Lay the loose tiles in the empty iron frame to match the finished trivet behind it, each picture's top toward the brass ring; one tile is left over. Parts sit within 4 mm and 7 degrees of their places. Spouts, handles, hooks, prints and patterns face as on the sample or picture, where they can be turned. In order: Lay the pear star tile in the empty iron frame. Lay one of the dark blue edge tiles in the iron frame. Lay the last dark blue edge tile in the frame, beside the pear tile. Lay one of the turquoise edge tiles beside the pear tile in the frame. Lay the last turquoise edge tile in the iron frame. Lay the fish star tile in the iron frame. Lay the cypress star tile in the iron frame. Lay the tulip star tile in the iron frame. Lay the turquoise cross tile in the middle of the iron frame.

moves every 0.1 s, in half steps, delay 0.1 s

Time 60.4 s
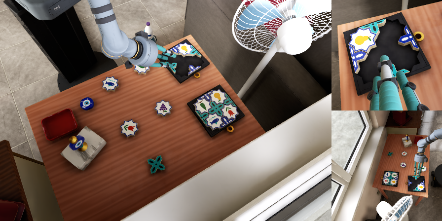C567 R506691389561573531572465440033e444594403

R402498470497552512500
R398500470499554513500
R399498468501554513500
R401500465501554513500
R400504464503554514500
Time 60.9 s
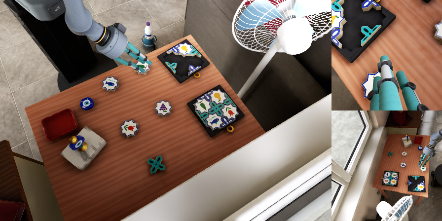C567 R479689380561579498538469413033e426582415

R401508465503554514500
R401510462504554512500e467484522
R414510468505548510500e475492513
R429510471505540510500e486496503
R452508479505526508500
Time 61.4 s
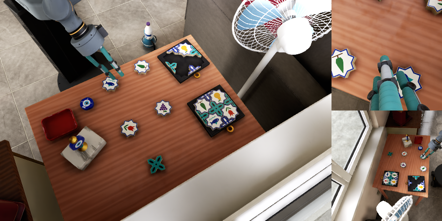C567 R453690371546585474494474404033e416577421

R471504486502516504500
R487502494501508503500
hold
hold
R500500500
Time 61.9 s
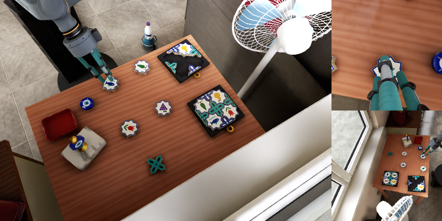C567 R445692367538587470481475405033e415577420

R500500500500500500540
R501502498500500500540
R504504498500500500540
R505504496500500500540
R505504496500500500535
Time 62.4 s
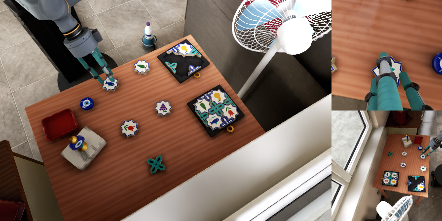C567 R446692367538587470481475405049e415577420

hold
R505502496
R507506493
R510510492
R509514494
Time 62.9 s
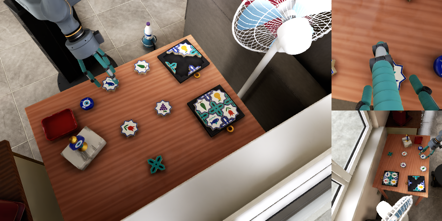C567 R447693366538587470481475405084e416578419

R508516495
R502518497
R501520498
R500514500
R500510500
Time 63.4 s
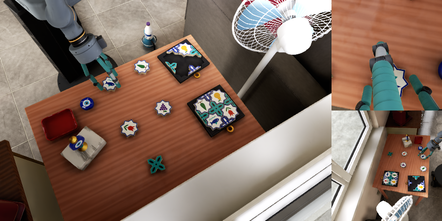C567 R449698365538587470481475405084e417582417

hold
hold
hold
R500500500500500500475
hold
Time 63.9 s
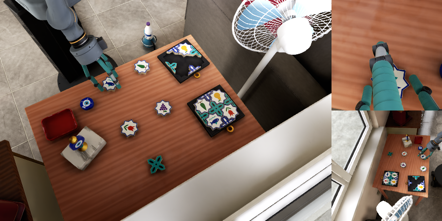C567 R449699365538587470481475405084e417583416

hold
hold
hold
hold
R500498500
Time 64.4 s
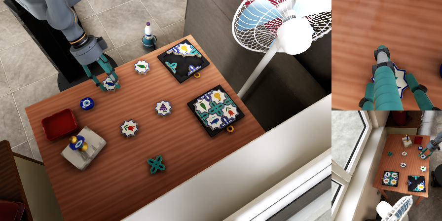C567 R449699365538587470481475405069e417583416

R500492500
R502482501
R503472502500498500500
R517468504500494500500
R535466508500488500500
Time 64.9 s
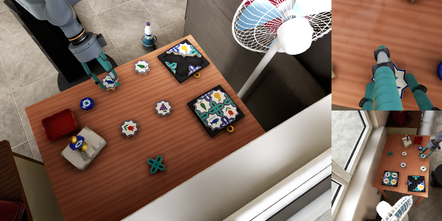C567 R449694365538587470482475405069e418580417

R560470515500480500500
R582480520500472500500
R601488525500466500500e548502500
R610494528501464498500
R613498532499462497500
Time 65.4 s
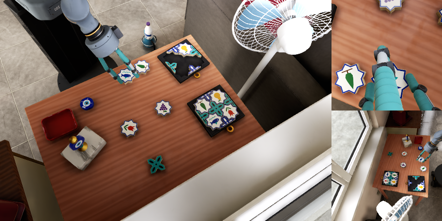C567 R473689371545588482509475403069e430576418

R615500529499462497500
R613500528501462498500
R613502528499460497500
R615504529499460497500
R615508529499462497500e564538486
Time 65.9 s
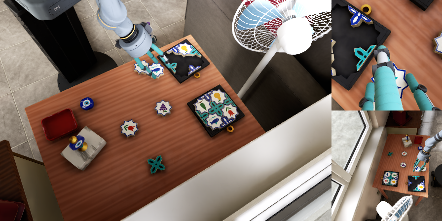C567 R501689379548588498540475412069e444579415

R604512527499466497500
R587514523499470497500
R567510515499478497500
R542506508499486497500
R523502505
